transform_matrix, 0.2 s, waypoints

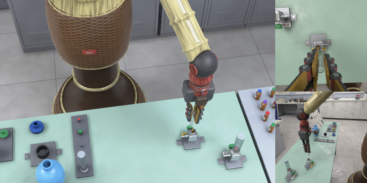R 622 380 947, 0 -1 -100, 14 -99 1, 11. Camera 1432 159 2202, -59 2 -81, 3 100 0
matrix: 0.991 0.135 0.005 0.622 0.135 -0.991 -0.008 0.380 0.003 0.009 -1.000 0.947; gripper: 0.011

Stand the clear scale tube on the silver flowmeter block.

matrix: 0.991 0.135 0.008 0.622 0.135 -0.991 0.001 0.391 0.008 0.000 -1.000 0.935; gripper: 0.008
